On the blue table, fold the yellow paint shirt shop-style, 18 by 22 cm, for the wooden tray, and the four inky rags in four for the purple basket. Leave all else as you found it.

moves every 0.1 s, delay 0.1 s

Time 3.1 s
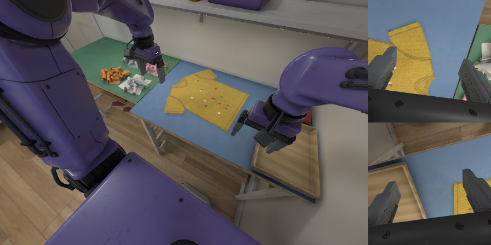C557 R553585291500600500416500553094e574502214 L468584365500600500416500554094e463502286 E533556

hold
E510496
E534485
E567470
E600455
E622445
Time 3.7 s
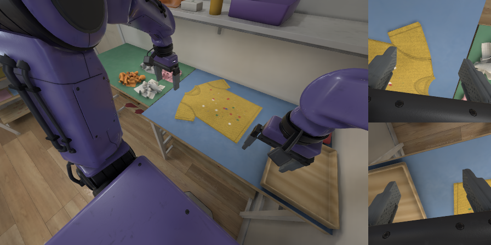C549 R568588272500600500434500576094e566504193 L508587368500600500435500576094e480504293 E549549

E628443
E617448
E591460
E555475
hold
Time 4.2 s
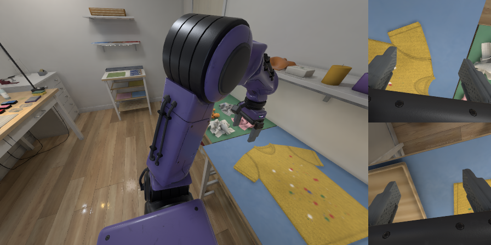C536 R580592233500600500479500598094e540509165 L573591346500600500479500598094e514509294 E578536

hold
hold
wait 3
E498500
E482497
E455492
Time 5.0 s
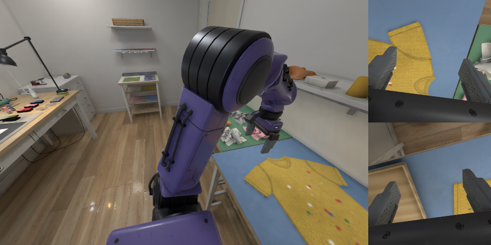C535 R580593231500600500481500598094e539510163 L577592344500600500482500598094e515509294 E580535

E422486
E390480
E366475
E352472
E349472
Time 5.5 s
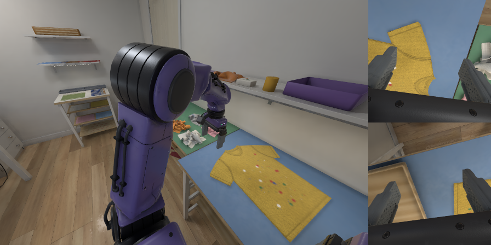C529 R566595272500600500431500572094e568512193 L501594365500600500431500572094e477512289 E547529

E359474
E380478
E410483
E446490
hold
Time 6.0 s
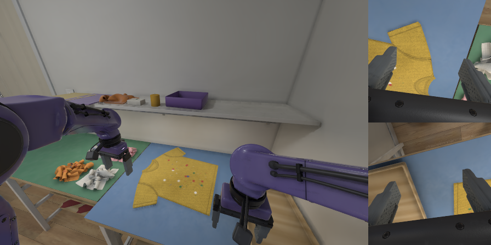C523 R530598298500600500402500522094e576514234 L425597340500600500403500522094e447514264 E513523

hold
hold
hold
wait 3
B500500504
B500500511
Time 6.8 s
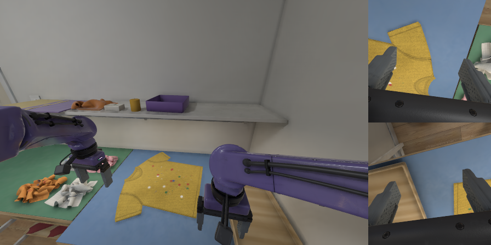C523 R526598300500600500401500517094e575515238 L419597336500600500401500517094e445515261 E510522

B500500519
B500500526
R499500500 L499500499 B500500534
L499500499 B500500541
B500500548
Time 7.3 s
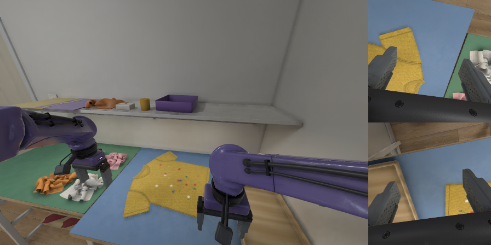C523 R526598300500600500401500517094e575515238 L419597336500600500401500517094e445515261 E510522

B500500554
R499500500 L499500500 B500500560
B500500565
B500500570
L499500499 B500500574
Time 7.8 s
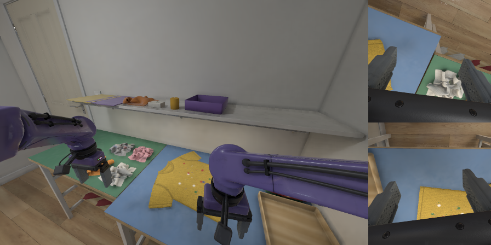C523 R526598300500600500401500517094e575515238 L419597336500600500401500517094e445515261 E510522

B500500578
B500500581
B500500583
B500500584
B500500585
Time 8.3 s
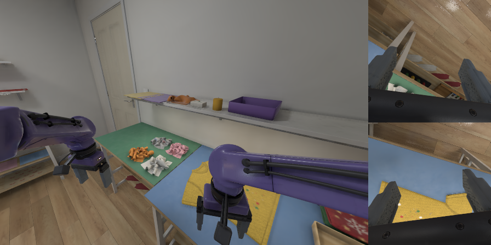C523 R526598300500600500401500517094e574515240 L419597335500600500401500517094e443515259 E510522

B500500586
B500500585
B500500583
B500500581
B500500579
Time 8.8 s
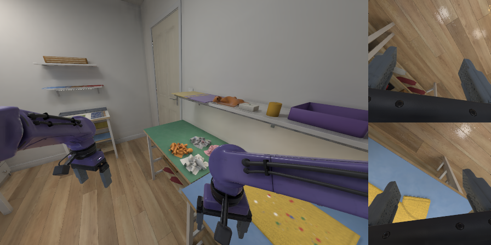C523 R526598300500600500401500517094e574515240 L419597335500600500401500517094e444515259 E510522

B500500575
B500500570
B500500566
B500500561
B500500555
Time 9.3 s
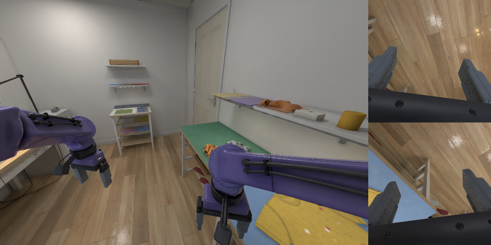C523 R526598300500600500401500517094e575515239 L419597336500600500401500517094e444515259 E510522

B500500548
L501499500 B500500541
B500500534
L502500501 B500500527
B500500520
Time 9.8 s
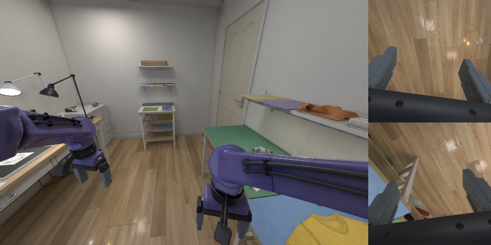C523 R526598300500600500401500517094e575515238 L419597336500600500401500517094e445515261 E510522

R501500500 B500500512
B501500505
L501499500 B508500501
R501500500 B519500499
B533500499
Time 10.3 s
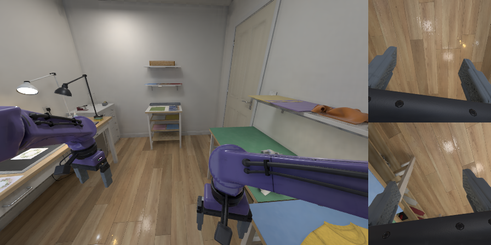C522 R526598300500600501401500517094e576515240 L419597336500600500401500517094e446515264 E510522

B544500499
B554500500
B560500500
B564500500
B564500499
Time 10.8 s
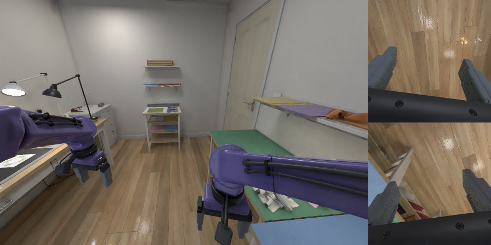C522 R526598300500600500401500517094e575515238 L419597336500600500401500517094e445515261 E510522

B562500499
L500500500 B557500500
B549500500
B538500500
B526500500
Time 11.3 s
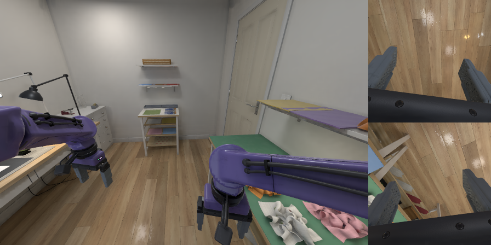C523 R526598300500600500401500517094e575515238 L419597336500600500401500517094e445515262 E510522

B513500500
B504500497
B500500491
B499500483
B499500474
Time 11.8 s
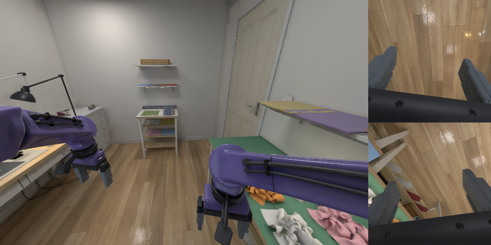C522 R526598300500600500401500517094e576515238 L419597336500600500401500517094e446515262 E510522

R502500501 B500500466
L502500501 B500500459
B500500452
B500500445
B500500439
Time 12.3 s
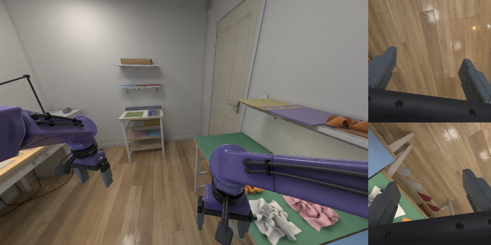C523 R527598300500600500401500517094e576515236 L419597336500600500401500517094e446515262 E510522

B500500434
B500500429
R501500499 B500500425
B500500421
L501499500 B500500419
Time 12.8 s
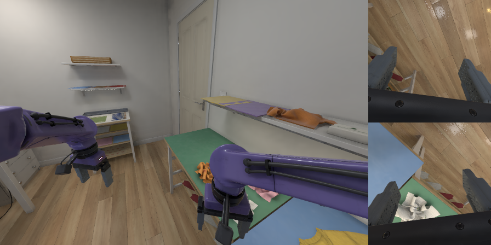C523 R527598300500600500401500517094e576515235 L420597336500600500401500517094e447515263 E510522

B500500417
B500500415
B500500415
B500500416
B500500417
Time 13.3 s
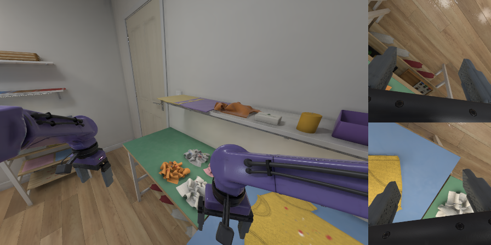C523 R527598300500600500401500517094e576515235 L420597336500600500401500517094e447515263 E510522

B500500419
B500500422
B500500426
B500500430
B500500436
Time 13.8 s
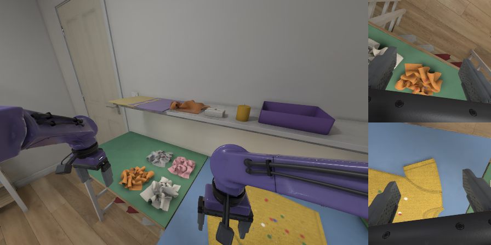C523 R527598300500600500401500517094e575515237 L420597336500600500401500517094e445515261 E510522

B500500442
R499500500 L499500499 B500500448
B500500454
B500500462
B500500470
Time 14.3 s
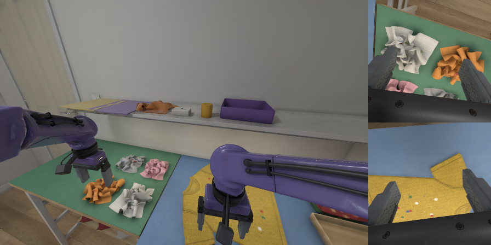C523 R527598300500600500401500517094e576515237 L419597336500600500401500517094e446515262 E510522

B500500478
L499500500 B500500485
R499500500 L498500499
hold
hold
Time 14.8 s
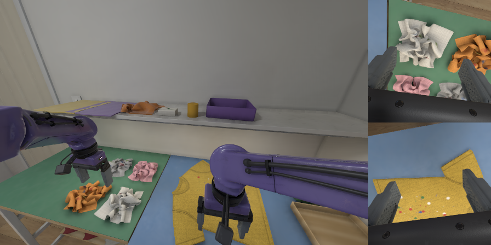C523 R526598300500600500401500517094e575515238 L419597336500600500401500517094e445515261 E510522

hold
hold
hold
E498507
E490529
E479560
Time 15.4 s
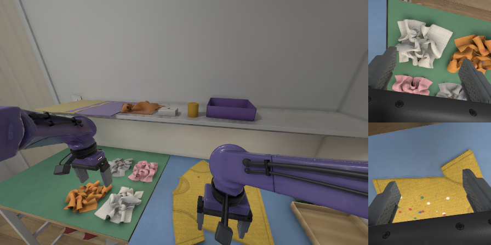C523 R526598300500600500401500516094e575514238 L419597335500600500401500516094e445514261 E510523

E469586
E466595
E470582
E481553
hold
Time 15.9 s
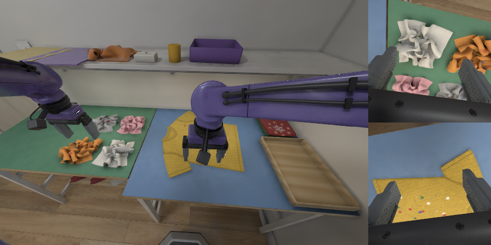C547 R515588306500600500400500501094e573505252 L403587325500600500400500502094e440505255 E501547

hold
hold
hold
hold
hold
R505503503500497500460e509503508 L507503502500504500460e507501504
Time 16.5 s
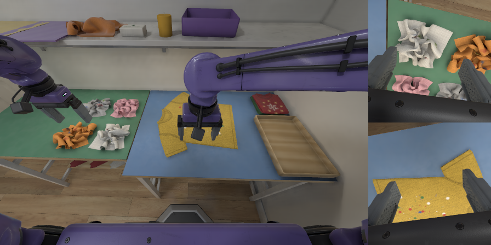C551 R513587307500600500400500499094e572504254 L401586324500600500400500500094e440504254 E500550

R511506507500493500460e520508516 L515507505500508500460e514502507
R520511512500489500473e532514525 L525512510500513500467e515503508
R526514516500486500500e540520530 L533515513500517500500e512503507
R529517517500484500500e542524530 L537517514500520500500
R529517518500483500500e537523525 L538518514500522500500
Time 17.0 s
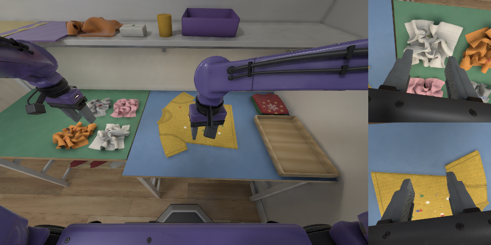C551 R520591311500600500401500485050e584509263 L411591327500600500401500517050e444505257 E500550

R529517518500482500500e531520519 L538518514500522500500
R529517518500482500500e526518514 L537518515500522500500
R528517517500482500500e524518512 L537518514500522500500
R528517517501483500500e522518510 L536518514500522499500
R527517517501483499500e521518510 L535517514501522499500
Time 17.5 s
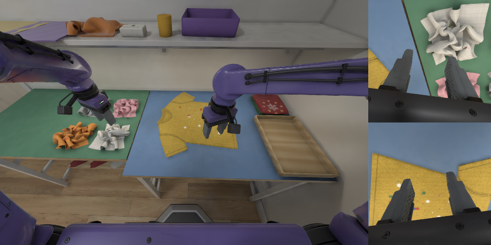C551 R532598319499600500408499461050e595518270 L426598333499600499411500546050e447506261 E500550

R526517517501482499500 L534517514501522499500
R525517516500482499500 L533517514501522500500
R525517516500482500500 L532517514500522500500
R525517516500483500500 L532517514500521500500e497508516
R524517516500483500500 L531517514500521500500e497509516
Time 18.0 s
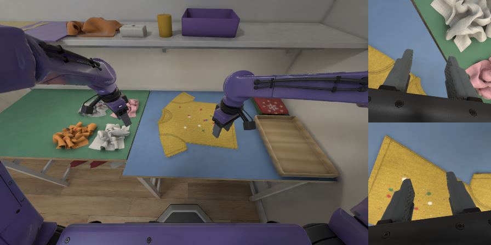C551 R543606326500600500422500437050e603525273 L440606340500600500432500573050e447509267 E500550

R523517516500482500500e513516505 L531517514500521499500e498509517
R522516516500482500500 L529517514500522499500
R522516515501482500500 L529517514500522499500
R522516515501482500500 L528517514501522500500
R521517514500481500500 L527517514501522500500
